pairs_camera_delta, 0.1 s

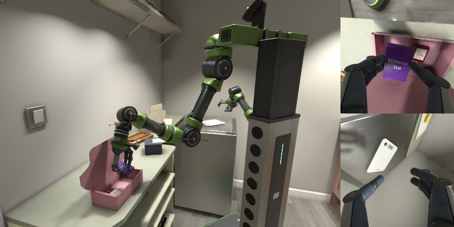R 460 -52 1673, -40 31 86, -73 -68 -10, 57, tips 0 -37 145, 12 36 146, -12 37 146. L -212 238 863, 0 92 38, -32 36 -88, 52, tips 0 36 145, 12 -32 146, -12 -35 147. Base. Camera 540, 0 -97 -23

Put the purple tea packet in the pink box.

R: position x=+0 y=+0 z=+0 rotation rx=-0.1 ry=+0.0 rz=+0.0 grip=+1 thumb thumb_x=+0 thumb_y=+0 thumb_z=+0 index index_x=+0 index_y=+0 index_z=+0 middle middle_x=+0 middle_y=+0 middle_z=+0 | L: position x=-8 y=+50 z=+22 rotation rx=+0.1 ry=+0.0 rz=-0.1 grip=-15 thumb thumb_x=+0 thumb_y=-9 thumb_z=-1 index index_x=+0 index_y=+5 index_z=+0 middle middle_x=+0 middle_y=+8 middle_z=-1 | base forward=+0 left=+0 turn_left=+0.0
